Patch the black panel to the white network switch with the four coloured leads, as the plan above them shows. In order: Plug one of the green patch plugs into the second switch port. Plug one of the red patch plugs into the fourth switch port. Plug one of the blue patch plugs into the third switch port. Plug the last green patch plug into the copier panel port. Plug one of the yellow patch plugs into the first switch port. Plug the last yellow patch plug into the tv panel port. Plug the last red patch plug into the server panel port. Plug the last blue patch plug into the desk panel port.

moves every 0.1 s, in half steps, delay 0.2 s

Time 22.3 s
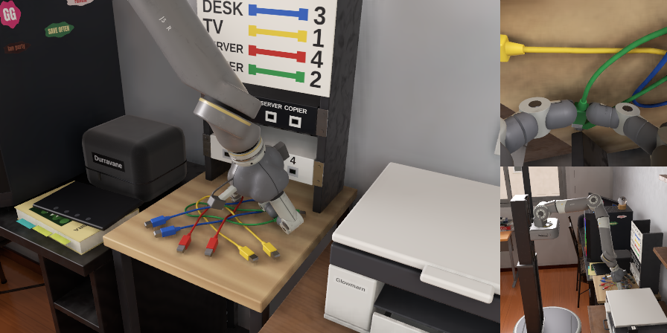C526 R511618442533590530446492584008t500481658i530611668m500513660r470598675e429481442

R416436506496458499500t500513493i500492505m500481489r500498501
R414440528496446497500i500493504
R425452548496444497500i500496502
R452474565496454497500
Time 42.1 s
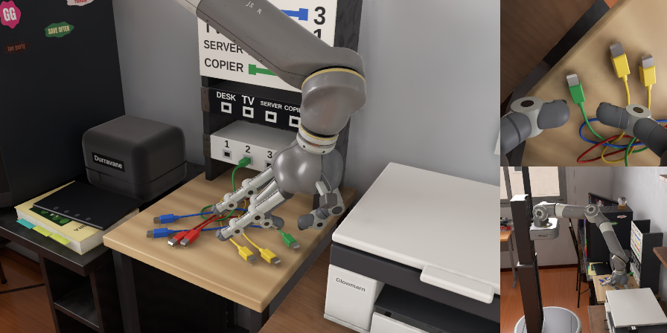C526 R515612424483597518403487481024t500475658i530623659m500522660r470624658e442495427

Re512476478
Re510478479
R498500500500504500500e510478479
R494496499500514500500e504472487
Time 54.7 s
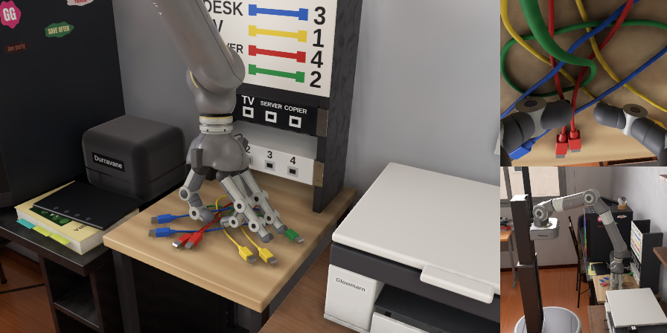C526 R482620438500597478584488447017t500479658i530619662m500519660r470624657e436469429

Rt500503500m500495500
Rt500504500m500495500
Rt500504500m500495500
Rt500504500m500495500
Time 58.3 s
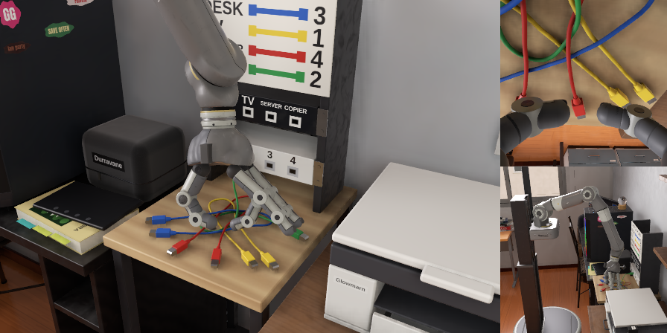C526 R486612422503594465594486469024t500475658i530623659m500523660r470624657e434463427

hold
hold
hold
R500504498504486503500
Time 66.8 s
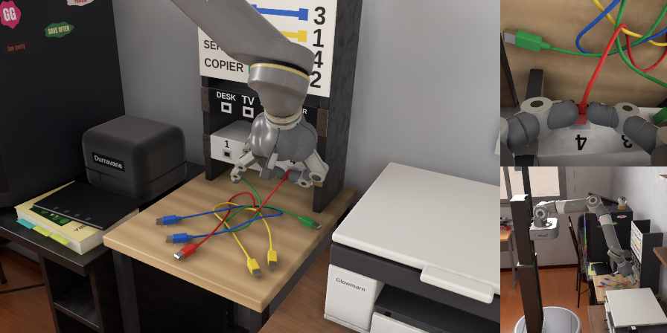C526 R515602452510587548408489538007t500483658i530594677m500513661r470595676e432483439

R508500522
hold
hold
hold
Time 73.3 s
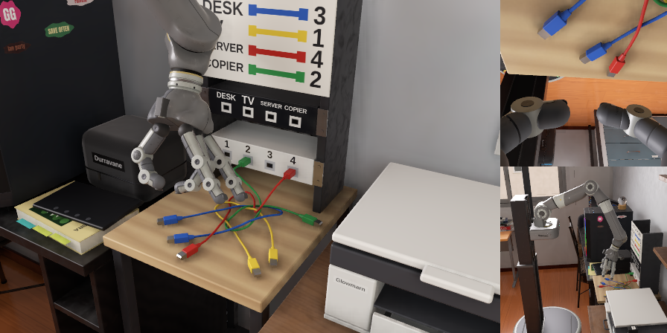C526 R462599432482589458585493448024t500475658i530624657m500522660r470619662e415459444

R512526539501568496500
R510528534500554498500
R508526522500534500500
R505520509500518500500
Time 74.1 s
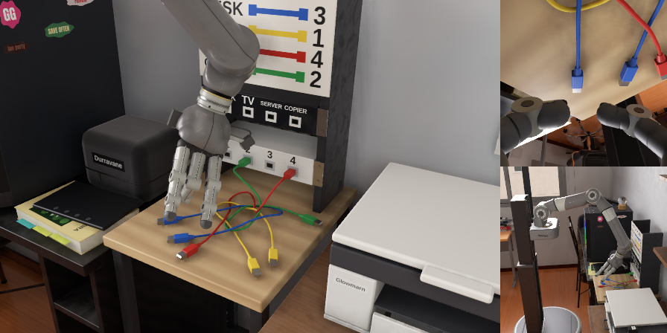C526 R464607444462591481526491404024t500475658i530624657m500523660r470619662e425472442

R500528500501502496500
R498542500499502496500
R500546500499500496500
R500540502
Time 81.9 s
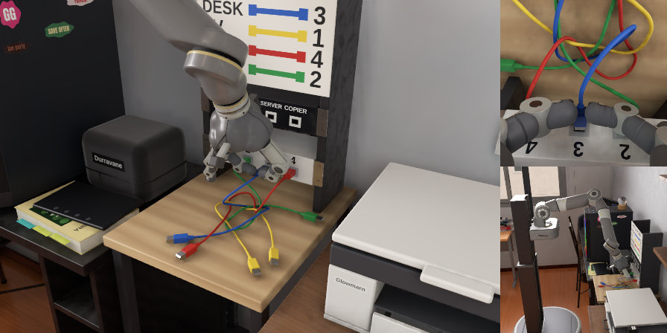C526 R502603457525590537415502552006t500482659i530595676m500511660r470595677e412478454

R503500507500492498500
R505500509499488496500
R505500509497486493500
R504498513497484493500
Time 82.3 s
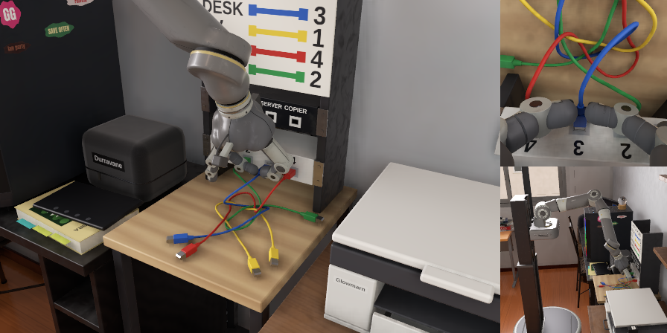C526 R502603458524589538413503549006t500482659i530595676m500511660r470595677e413478454

R502500512497484493500
R502500514e493510507
R503500519500494498500
R505500521
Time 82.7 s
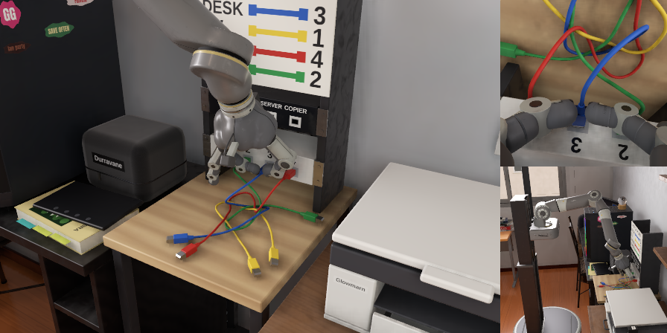C526 R503603458524589538409508540007t500482659i530595676m500512660r470595677e412479454

R506500525500498498500
R507500528m500481487
R507502530
hold
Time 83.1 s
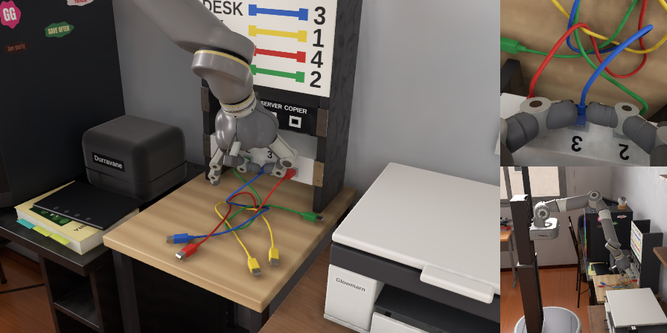C526 R504603459525589538408509539007t500482658i530595676m500512661r470595677e412481455

hold
hold
hold
R505500519500494500500
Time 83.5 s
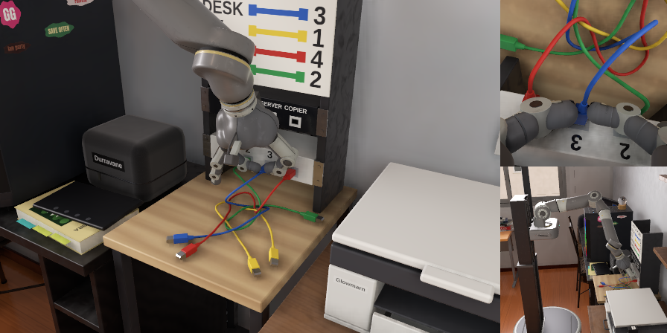C526 R504603460525589538408509539008t500482658i530595676m500513661r470595677e412481455

R505500519500490500500
R505500519500488500500
R503500519500488500500
hold
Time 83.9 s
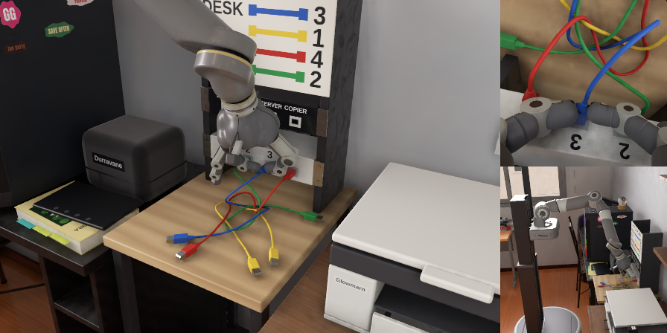C526 R505603460524589538407509537008t500482658i530595676m500514661r470595677e412481454

hold
R505502521
R506502523
R506500525
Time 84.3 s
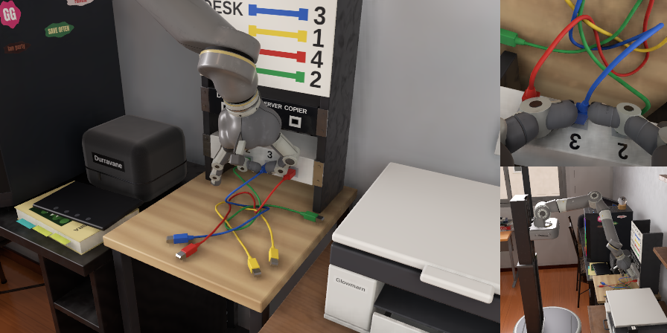C526 R505603460522589539406509533009t500482658i530595676m500514661r470595677e413481454

R508500526
hold
hold
hold
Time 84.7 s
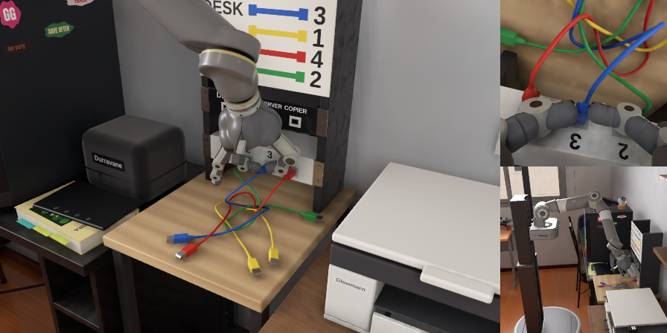C526 R505603461522589539406509533009t500482658i530595676m500514661r470595677e413481454

R501500516
R498500510
R495500503
R492500499t500509495m500483491
Rt500503498m500494497
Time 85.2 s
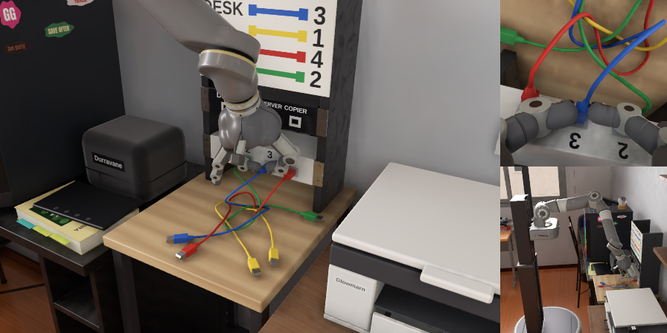C526 R505603461522589539406509533009t500482658i530595676m500514661r470595677e413481454

Rt500500499m500501500
Rt500499499m500503500
Rt500497499m500505500
R498500500t500496499m500505500
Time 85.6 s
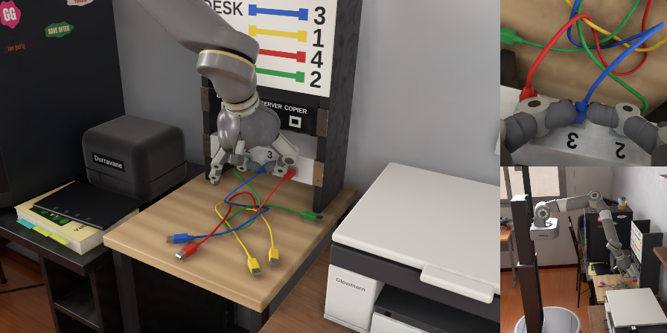C526 R504603461522589540406509532010t500480658i530595676m500513661r470595677e413481454

Rt500493500i500514492m500508500r500514492
Rt500496500i500521488m500509500r500517491
Rt500499500i500520487m500508500r500516490
Ri500512491r500515490
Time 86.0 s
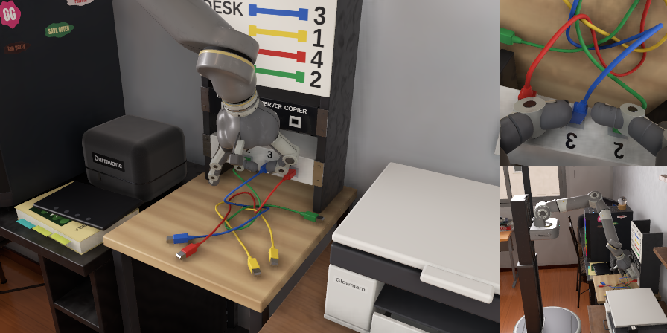C526 R504603461522589540406509532019t500476658i530599675m500518660r470598675e413481454

R496500499i500509492m500505500r500512491
R491498490502500502500i500511491r500510492
R488492478503498507500
R489484456504494511500i500505496m500502501
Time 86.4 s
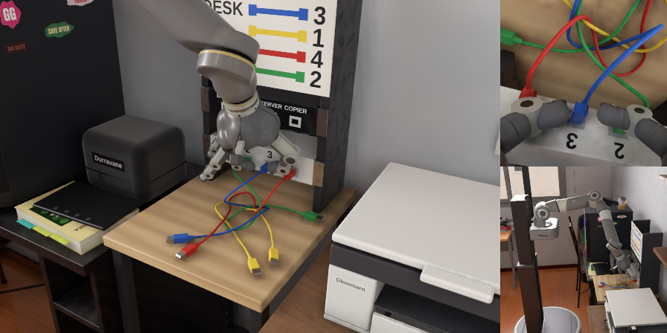C526 R504603460522589540406509532025t500475657i530616664m500523659r470619662e413480454

R498478441506488515500t500494501i500503497m500505501e547486461
R528480440509476518500t500493500m500504500r500501499e580504434
R560484445511468520500i500501499e605526408
R570496459509470518500t500497500
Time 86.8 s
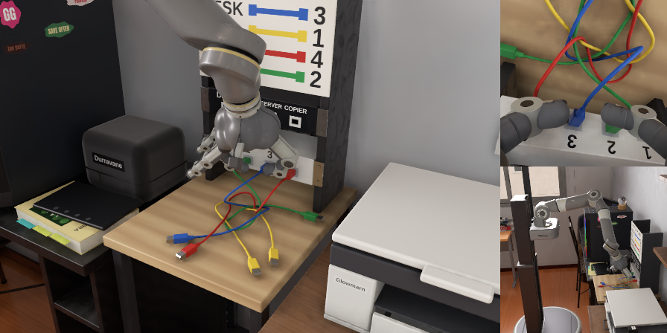C526 R502599452513589543404501527030t500474658i530624658m500527660r470624658e419477449

R565510476506474513500
R561516490505478509500
R556524495503482505500
R550542502502488502500m500499500
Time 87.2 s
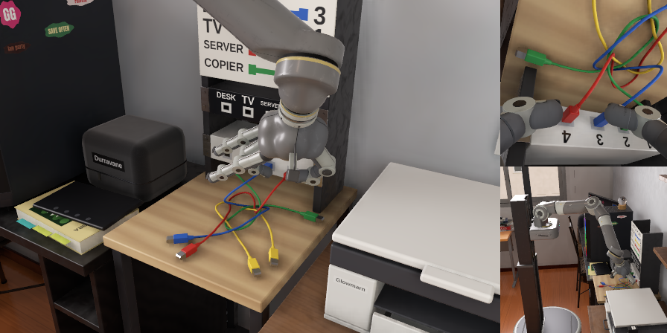C526 R514598444491587549401487505038t500468658i530625657m500530660r470625657e439486430

R538554513502492500500
R522546514
R510528510
R503512507
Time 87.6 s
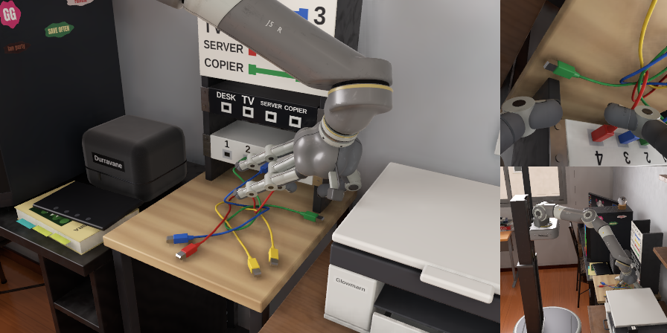C526 R525607444482586549402483494038t500468658i530625657m500529660r470625657e449503415

hold
hold
hold
R503512509499500504500
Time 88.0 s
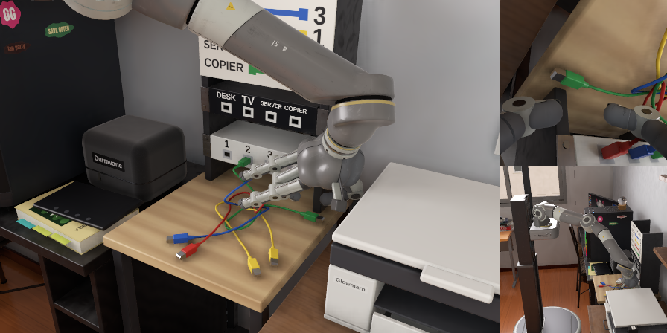C526 R526611445483585549401484494038t500468658i530625657m500529660r470625657e449507413

R505524517499500506500
R506530515499500506500
R504528513
R501524508502502502500
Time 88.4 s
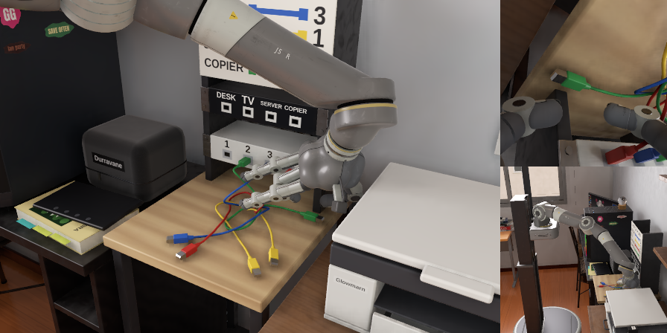C526 R526614447481585549402482494038t500468658i530625657m500529660r470625657e450513409

R497518506r500499501
R494512497500498500500
R490504488496496499500
R483502479494492499500t500502499i500498502m500497499r500497503
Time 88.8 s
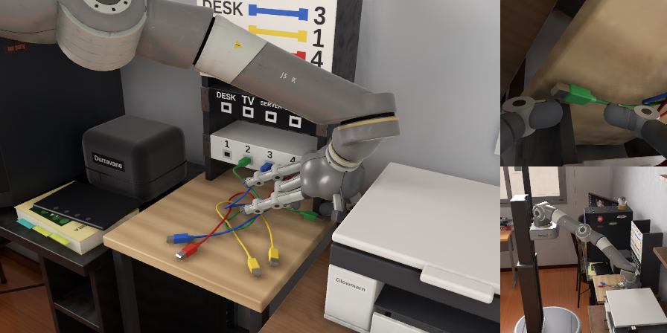C526 R527619449479585549402479494038t500468658i530625657m500529660r470626656e451522403

R479500478494488499500t500505499i500494505m500493498r500494506
R480500476492484497500t500508497i500493506m500488495r500493506
R479502478491482494500t500512496i500492506m500483493r500492506
R481502481491482492500t500499501i500505496m500504503r500504496
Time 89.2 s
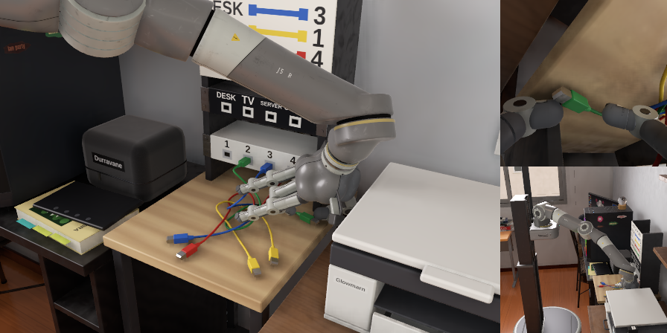C526 R523619445477586545403479489033t500470657i530623659m500526659r470623659e450518407

R482504485493486493500r500507494
R491502490497492495500
hold
hold
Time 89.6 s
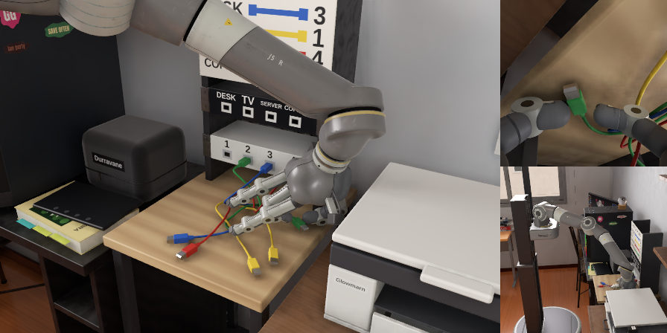C526 R519620441476590537404484478025t500474657i530623659m500522659r470622659e448512415

hold
hold
R504500501490498498500t500504501m500496500
R508500499482494499500t500504500m500496499r500499501
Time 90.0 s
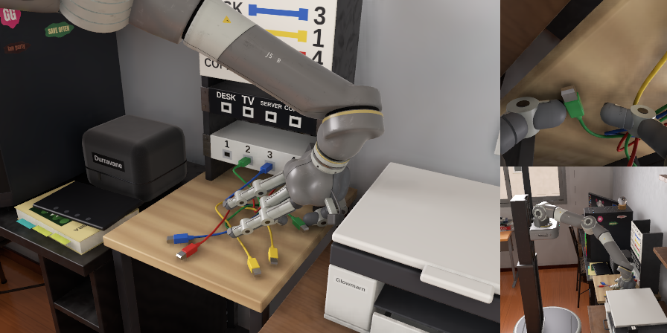C526 R519620440476590536404484477031t500471657i530624658m500526660r470625657e448512416

R508502499480492499500t500507498i500497503m500492496r500494505
R509502497482492497500t500509496i500493506m500488494r500493506
R506500499488494498500t500508497i500490508m500489495r500492506
R502500500t500497502i500504496m500505504r500504496
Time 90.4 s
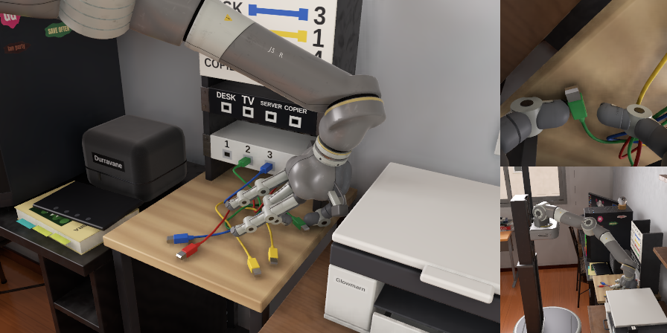C526 R520621440476594526405482475023t500475657i530623658m500521659r470623658e447515416

Rm500509505
Rt500497502i500507494m500503504
Rt500503499i500498501m500493498r500498502
Rt500507497i500493506m500486494r500495505
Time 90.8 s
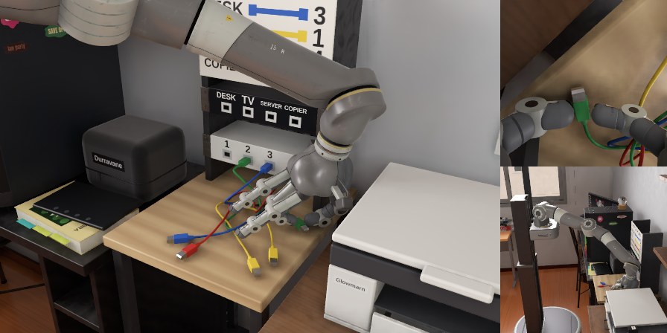C526 R521621440476595520405482473019t500478657i530622659m500520659r470622659e447517415

Rt500509496i500492506m500486493r500492506
Rt500508497i500492506m500491496r500492506
Ri500492506r500492506
R500500500t500507497i500492505m500491496r500492505
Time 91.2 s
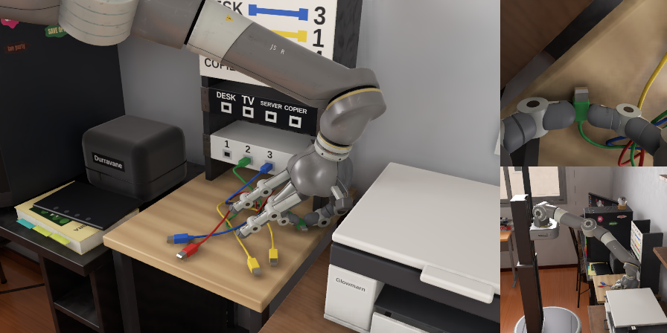C526 R521621440476595520405482473009t500480656i530618663m500513657r470619662e447516415

R498496498497502504500t500507497i500492505m500490496r500492505
R497490493497504506500t500508497i500492505m500489496r500492505
R493486483495508505500i500492505m500489495r500492505
R488484474493512505500t500509496i500492504m500488494r500492505
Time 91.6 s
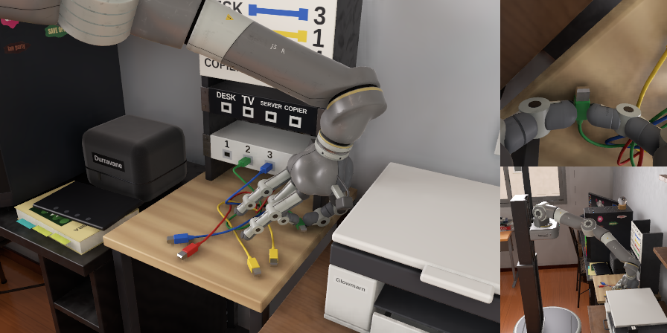C526 R521620440475595520405481474008t500481657i530608669m500513658r470608669e447517414

R484488465493512505500i500493503r500493504
R481496456491514503500i500494502
R481502454492514501500
R481504458494512501500
